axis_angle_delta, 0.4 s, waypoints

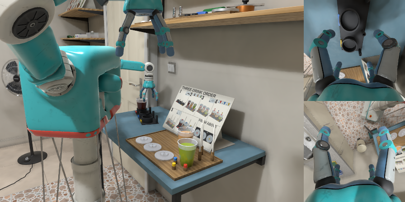R 301 -348 527, 0 0 -100, 54 84 0, 126, tips 0 -73 123, 72 0 123, 0 72 123, -72 0 123. L 197 680 157, -1 0 -100, 39 92 0, 110, tips 0 62 123, 62 0 123, 0 -62 123, -62 0 123. Base. Camera 374 -874 549, -10 96 -25, 99 10 0

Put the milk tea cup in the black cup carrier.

right position: 0.0 0.0 0.0; ring: 0.0 0.0 0.0
left position: 6.4 -13.2 2.2; rotation: -0.08 0.04 1.00 3.6; gripper: 11.1; thumb: 0.0 0.0 0.0; index: 0.0 0.0 0.0; middle: 0.0 0.0 0.0; ring: 0.0 0.0 0.0
base: 0.0 0.0 0.0
